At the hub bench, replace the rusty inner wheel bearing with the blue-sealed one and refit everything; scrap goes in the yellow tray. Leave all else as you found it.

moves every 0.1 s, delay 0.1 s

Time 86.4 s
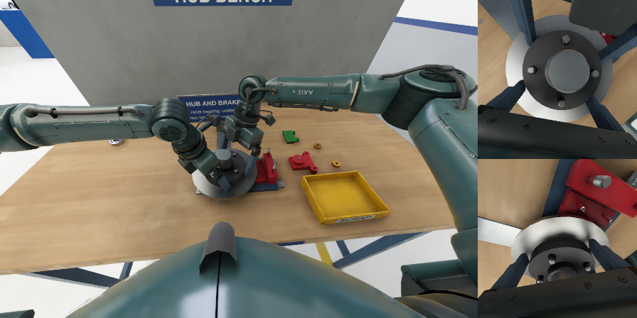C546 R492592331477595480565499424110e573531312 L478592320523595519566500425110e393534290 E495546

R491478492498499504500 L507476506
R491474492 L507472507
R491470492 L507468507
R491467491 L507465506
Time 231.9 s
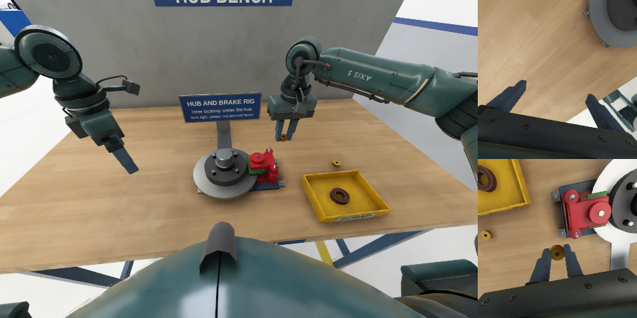C546 R527577342500600500402500478025e593532304 L426570317500600500565500424109e372529267 E495546

R479490491500475500500
R486494494500484500500
R494497497500493500500
hold
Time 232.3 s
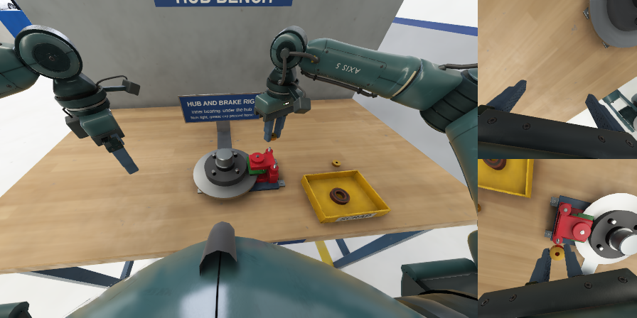C546 R519573338500600500415500447025e587530307 L426570317500600500565500424109e372529267 E495546

hold
hold
R500500500
R500504500
R500511500
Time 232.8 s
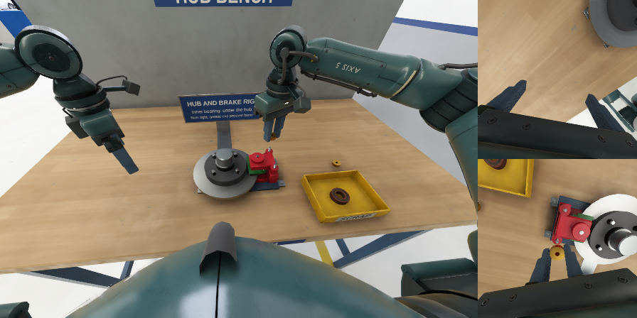C546 R519573338500600500415500447025e587530307 L426570317500600500565500424109e372529267 E495546

R500516500
R500516500
R501513500500497500500
R501509500500492500500
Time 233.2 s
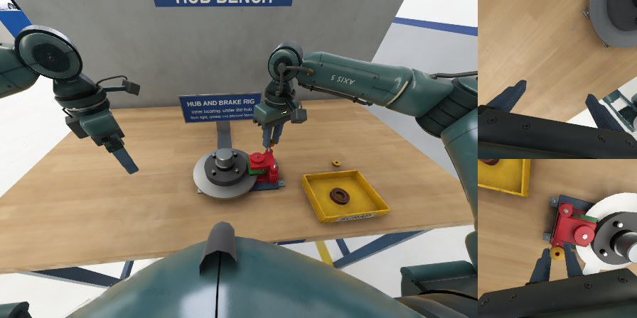C546 R519579338500600500415500447025e587533307 L426570317500600500565500424109e372529267 E495546

R500506500500487500500
R499504500500485500500
R499503500500484500500
R500503500500483500500
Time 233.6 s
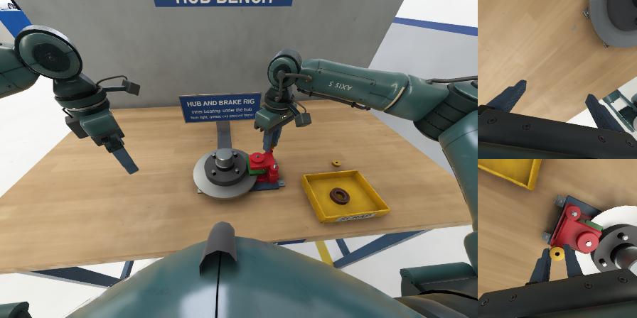C546 R519582338500600500428500431025e587534307 L426570317500600500565500424109e372529267 E495546

R500503500500484500500
R500503500500486500500
R500504500500490500500
R500505500
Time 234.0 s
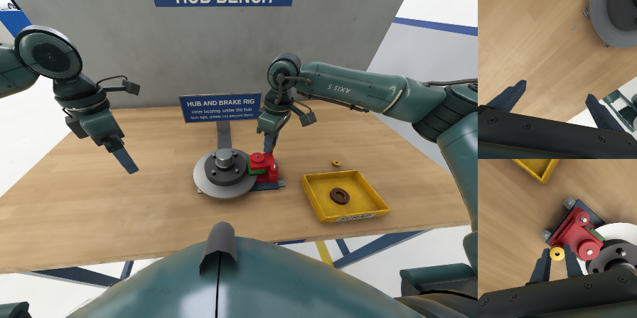C546 R519583338500600500444500417025e587535307 L426570317500600500565500424109e372529267 E495546

R500504500500512500500
R500503500500535500500e500498500
R500503500500550500500
R500503500500555500500
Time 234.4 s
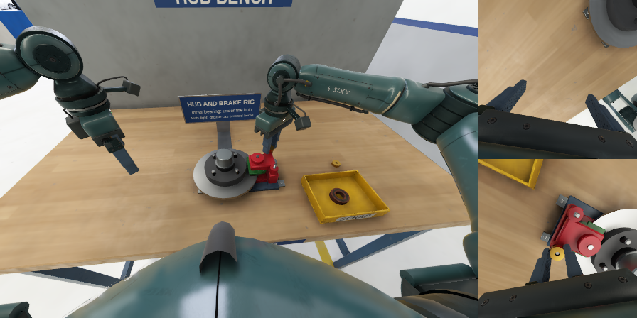C546 R519585338500600500422500438025e587536307 L426570317500600500565500424109e372529267 E495546

R500503500500556500500
R500503500500556500500
R500503500500556501500e502498499
R500503500500556501500
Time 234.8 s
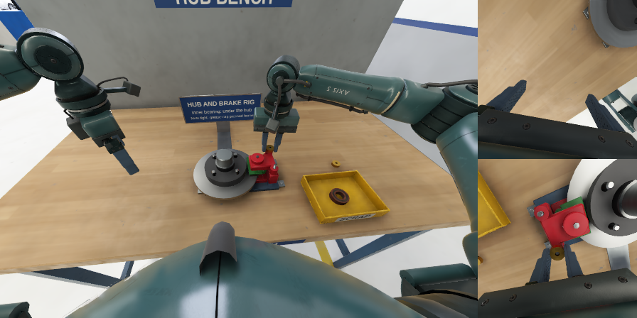C546 R519585338500600500401500516025e587536307 L426570317500600500565500424109e372529267 E495546

R500503500500556501500
R500503500500557501500
R500503500501557501500
R500503500501556501500e501496499
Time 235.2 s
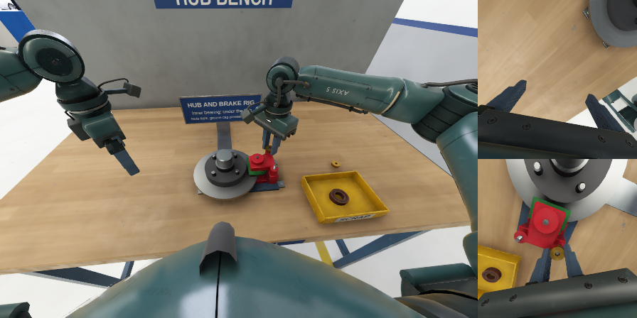C546 R519585338500600500446501584025e587535307 L426571317500600500565500424109e372529267 E495546

R500503500501556501500
R500503500501556501500
R500503500501556501500
R500503500501556501500
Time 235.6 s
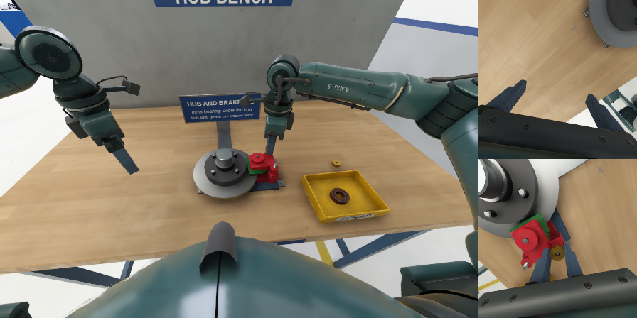C546 R519584338500600499526501597025e587533307 L426570317500600500565500424109e372529267 E495546

R500503501501556501500
R500503501501557501500
R500503500501557500500
R500503500501556500500e501495499
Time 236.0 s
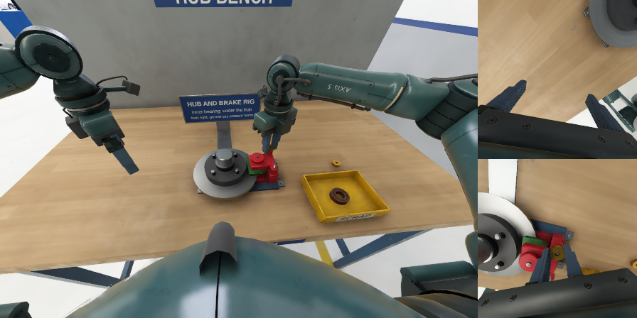C546 R519584338500600499589500545025e587533307 L426570317500600500565500424109e372529267 E495546

R500502500501556500500
R500502501501556500500
R500502501500556500500
R500502501500556500500
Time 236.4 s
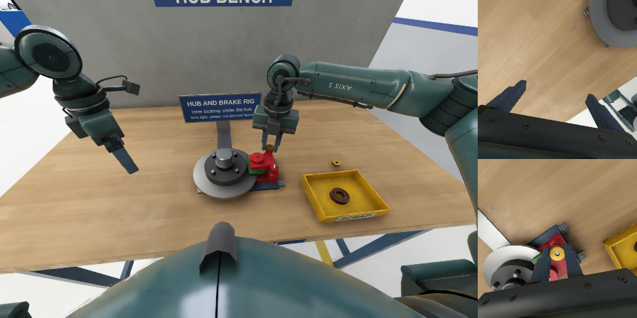C546 R519584338500600499594500465025e587532307 L426570317500600500565500424109e372529267 E495546

R500502500501557500500
R500502500501557500500
R500502500500556501500
R500502501500556501500e501495499
